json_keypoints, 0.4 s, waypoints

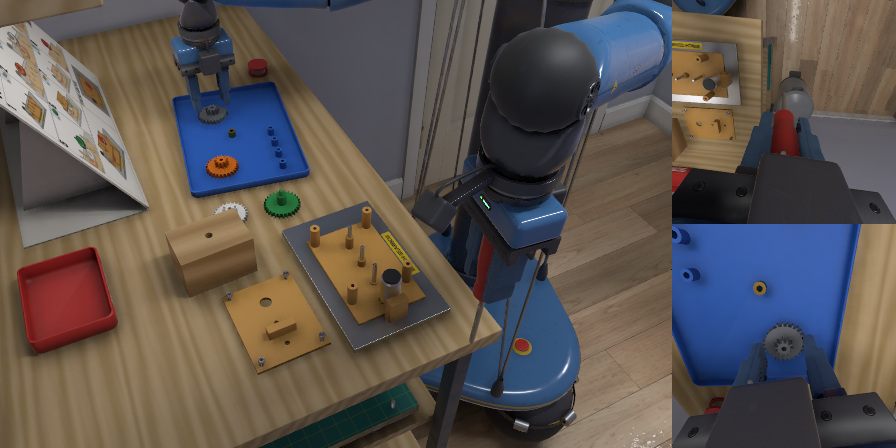R 202 -526 46, 0 0 -100, 72 -70 0, 42. L 613 21 236, 0 0 -100, 77 64 0, 27. Base. Camera 1045 14 723, -66 -23 -72, -34 94 0
{"right": {"points": [201.3, -525.7, 166.5, 179.2, -504.4, 46.4, 224.0, -547.9, 46.6]}, "left": {"points": [612.7, 21.5, 355.9, 631.3, 36.0, 236.0, 595.2, 6.3, 235.9]}, "base": [0.0, 0.0, 0.000]}

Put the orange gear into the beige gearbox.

{"right": {"points": [324.9, -445.4, 188.3, 306.2, -420.6, 68.2, 343.5, -470.7, 68.3]}, "left": {"points": [612.9, 21.7, 356.0, 621.3, 27.8, 236.0, 605.6, 14.8, 236.0]}}
